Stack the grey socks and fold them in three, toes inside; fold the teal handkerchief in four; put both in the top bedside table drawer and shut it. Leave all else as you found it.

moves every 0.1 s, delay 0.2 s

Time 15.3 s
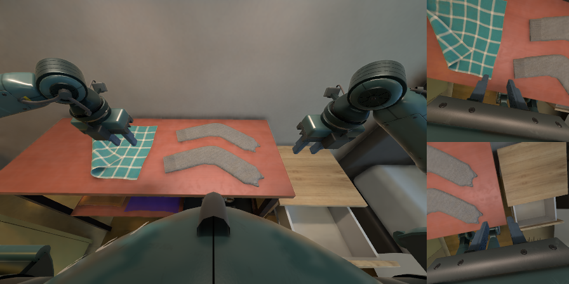C547 R564580311500598518600500500040e619563266 L431580319500598520600500500040e371531262 E500547

hold
hold
hold
hold
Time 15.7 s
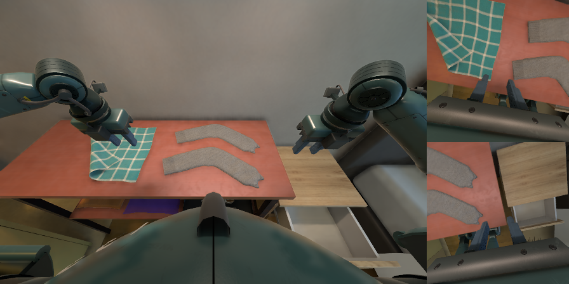C547 R563580311500598518600500500040e619563266 L431580319500598521600500500040e371531263 E500547

R498502504500502500500 L503503505499499500500
R495506509499505501500e497499506 L506506511499498499500
R491511518498509502500e495495512 L512511521498496499500
R487514524497512503500e492493517 L516515529496495498500
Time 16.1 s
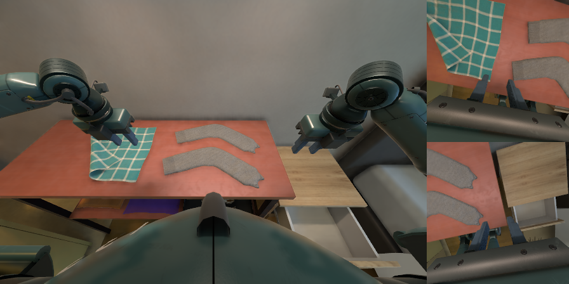C547 R563580312500598518600500499040e618564267 L431581320500598520600500501040e371531264 E500547

R485517529497514503500e489494520 L519518536495494498500
R484519531497515503500e487494521 L521520538496493497500
R483520532497516503500e485493522 L522520539496492497500
R483519532497516503500e484493522 L521520539496492497500
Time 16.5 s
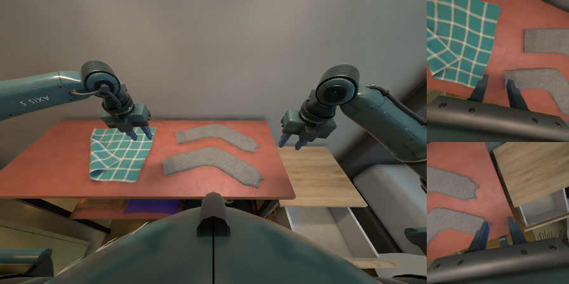C547 R557587323499599513598503480040e615561273 L438587333501599514600498509040e378532276 E500547

R483519532497517504500e480500521 L522520540496493498500
R483519532497517504500e477506520 L522521540496493498500
R483519531497515503500 L521521538496493497500
R484520530497514503500 L520521535496493497500
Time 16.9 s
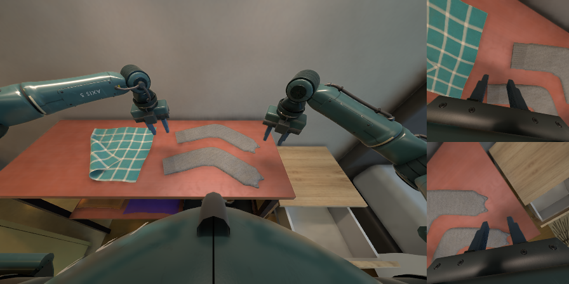C547 R550595336497600508590506457040e608560283 L448596350503600508598495520040e392536290 E500547

R487520524498512503500 L516520528497495498500
R491520516499509502500 L511520520498496499500
R495516508 L505516511
R498511503500501500500 L502511505
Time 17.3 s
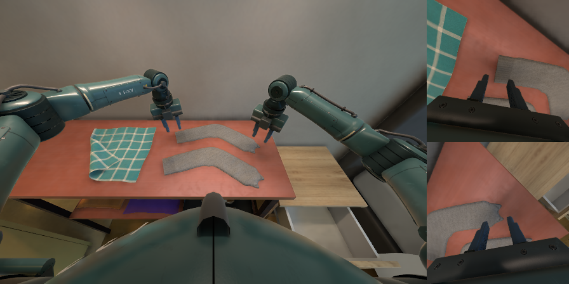C547 R544604347495600505580507440040e598563290 L455605363506600502595493529040e408541300 E500547

R500505500 L500505501
hold
R500500500 L500500500
hold
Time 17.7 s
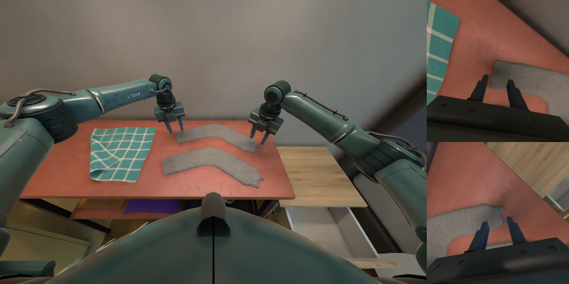C547 R543608349495600504578507438040e595565290 L456609365506600502595493530040e412544302 E500547

R500501500 L500501500
R499505499 L501505500
R498511499 L502511499
R497518498 L503517498
R497522498 L503521498
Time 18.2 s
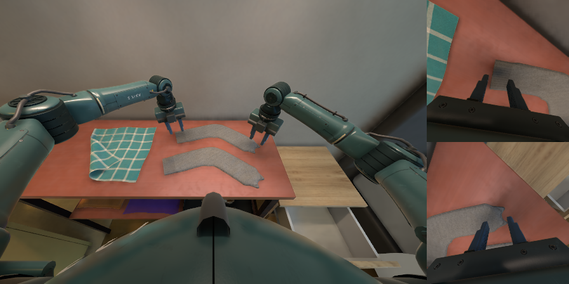C547 R543609349495600505578507438040e595566290 L456610365507600502595493530040e412544302 E500547

R498520498500501500500 L503520498
R499515499 L501515499
R500511500 L500510499
R500507500 L500509500
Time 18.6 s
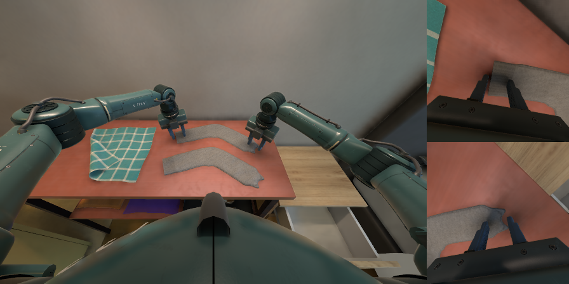C547 R542617348495600504578507438040e594569289 L458618365506600502595493530040e414548302 E500547

hold
hold
R499503501 L500508500
R499504501500500500492 L500507500500500499492
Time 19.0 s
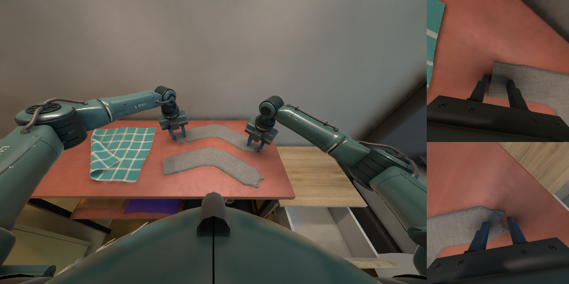C547 R542619348495600505578507438040e594570289 L457618365506600502595494531040e414549302 E500547

R498505502 L502506500
R497505503500500501484 L505505501501500498488
R495505504 L508504502
R495505504500500501490 L507504502500500499490
